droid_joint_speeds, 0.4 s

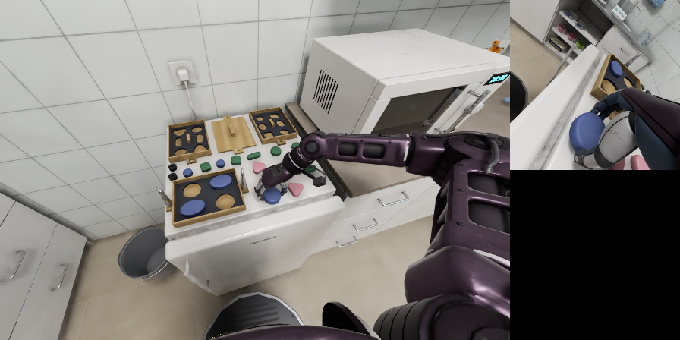R joints 87 56 -105 110 110 -46 -50, 420 -119 31, 0 0 -100, -1 100 0, 48, tips 13 9 104, 20 70 105, 5 70 105, -8 34 49, -18 34 44. Torso joints 645. Base. Camera 127 -16 512, 63 -11 -77, -17 -99 0

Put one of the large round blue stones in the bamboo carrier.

[0.26, -0.45, -0.07, 0.21, -0.32, 0.18, 0.90, 0.59, 0.000, 0.000, 0.000, 0.000, 0.000, 0.000, 0.000, 0.000, 0.000, 0.000, 0.000, 0.000, 0.000, 0.000, 0.000, -0.006, 0.000, 0.000, 0.000]
